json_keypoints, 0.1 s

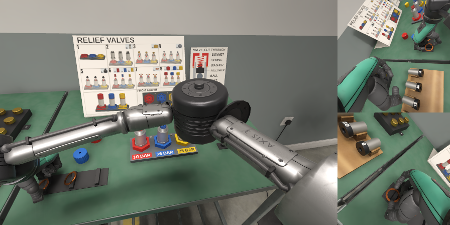R 449 168 8, -12 -1 -99, 99 8 -12, 19, tips 17 23 107, 17 69 108, 7 44 68, -9 40 60, -21 39 55. L 521 361 152, 0 0 -100, -51 86 0, 13, tips 17 -27 107, 17 -67 108, 6 -43 74, -10 -41 66, -22 -40 59. Base. Head -22 31. Camera 150 -33 434, 71 -32 -63, -37 -93 6
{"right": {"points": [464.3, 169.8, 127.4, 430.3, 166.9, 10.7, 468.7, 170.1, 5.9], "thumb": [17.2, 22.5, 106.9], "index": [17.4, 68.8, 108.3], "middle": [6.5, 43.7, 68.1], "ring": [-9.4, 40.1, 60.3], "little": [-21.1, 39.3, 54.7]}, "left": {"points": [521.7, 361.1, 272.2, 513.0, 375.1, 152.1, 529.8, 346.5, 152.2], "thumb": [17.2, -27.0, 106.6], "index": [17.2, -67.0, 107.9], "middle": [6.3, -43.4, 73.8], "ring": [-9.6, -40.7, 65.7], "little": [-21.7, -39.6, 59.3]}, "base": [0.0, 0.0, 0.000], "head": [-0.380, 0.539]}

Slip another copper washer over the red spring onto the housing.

{"right": {"points": [464.5, 169.8, 129.2, 437.7, 167.6, 11.6, 461.6, 169.6, 8.6], "thumb": [16.8, 25.3, 105.4], "index": [18.1, 63.2, 106.2], "middle": [6.5, 43.7, 67.0], "ring": [-10.4, 41.3, 59.1], "little": [-21.0, 40.3, 53.5]}, "left": {"points": [521.7, 361.0, 272.2, 512.9, 375.0, 152.2, 529.7, 346.4, 152.2], "index": [17.0, -66.8, 107.9], "middle": [6.3, -43.6, 73.2], "ring": [-9.6, -40.7, 65.2], "little": [-21.5, -39.6, 59.3]}, "base": [0.0, 0.1, 0.000], "head": [-0.378, 0.539]}
